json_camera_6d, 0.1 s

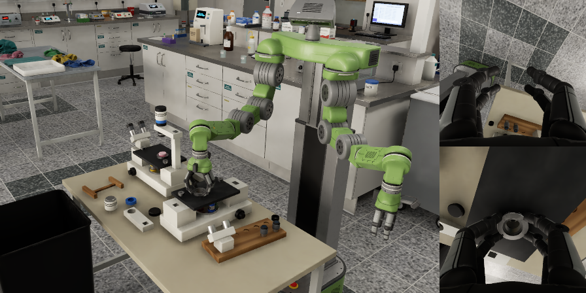R -80 175 1692, -2 92 39, 93 16 -33, 32, tips 20 -24 146, 18 24 146, -18 26 146, -18 -24 146. L 538 275 1395, -2 92 39, -53 32 -78, 45, tips 19 31 146, 18 -30 147, -18 -31 146, -18 30 147. Base. Camera 976, 2 -92 -39
{"right": {"position": [-0.080, 0.175, 1.692], "rotation": [0.367, -0.355, 0.860, 0.930, 0.162, -0.330], "gripper": 0.032, "thumb": [0.020, -0.024, 0.146], "index": [0.018, 0.024, 0.146], "middle": [-0.018, 0.026, 0.146], "ring": [-0.018, -0.024, 0.146]}, "left": {"position": [0.538, 0.275, 1.395], "rotation": [0.845, 0.226, -0.484, -0.534, 0.321, -0.782], "gripper": 0.045, "thumb": [0.019, 0.031, 0.146], "index": [0.018, -0.030, 0.147], "middle": [-0.018, -0.031, 0.146], "ring": [-0.018, 0.030, 0.147]}, "base": [0.000, 0.000, 0.000]}

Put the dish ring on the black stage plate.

{"right": {"position": [-0.079, 0.176, 1.693], "rotation": [0.366, -0.356, 0.860, 0.930, 0.162, -0.330], "gripper": 0.033, "thumb": [0.020, -0.025, 0.146], "index": [0.018, 0.026, 0.146], "middle": [-0.018, 0.027, 0.146], "ring": [-0.018, -0.026, 0.146]}, "left": {"position": [0.538, 0.275, 1.395], "rotation": [0.845, 0.226, -0.484, -0.534, 0.321, -0.782], "gripper": 0.045, "thumb": [0.019, 0.031, 0.146], "index": [0.018, -0.031, 0.147], "middle": [-0.018, -0.031, 0.146], "ring": [-0.018, 0.030, 0.147]}, "base": [0.000, 0.000, 0.000]}
